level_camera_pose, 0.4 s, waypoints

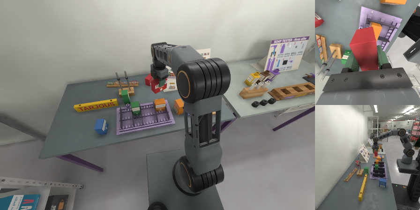R 10 455 529, 0 100 0, 59 0 -81, 45. Base. Camera 709, 0 79 61, 100 0 0
R503614382500600500559500419045 B500500500

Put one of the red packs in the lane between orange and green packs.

R485604372500600500527500404040
